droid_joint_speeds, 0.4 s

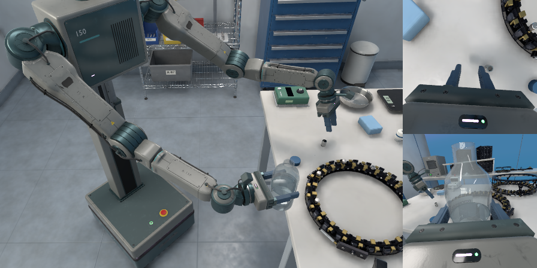R joints 45 -16 36 -94 48 -100, 819 136 169, 50 87 0, 87 -50 0, 78. L joints 43 31 48 27 -73 165, 743 589 69, 37 4 -93, 9 -100 0, 38. Torso joints 850. Camera 1066 -445 933, -54 49 -68, 70 71 -3

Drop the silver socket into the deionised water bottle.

[0.00, 0.00, 0.00, 0.00, 0.00, 0.00, 0.38, 0.02, -0.05, 0.01, -0.07, -0.09, -0.02, 0.65, 0.000]
